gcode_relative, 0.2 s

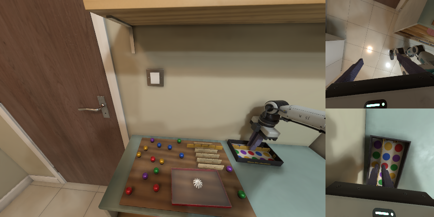R 372 -654 37, 3 -2 -100, -88 47 -3, 14. L 271 400 196, 0 0 -100, 0 -100 0, 128. Base. Head -21 30. Camera 154 -32 529, 81 -31 -50, -36 -93 0

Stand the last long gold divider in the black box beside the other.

T1 G91 G1 X0.6 Y1.9 Z17.9
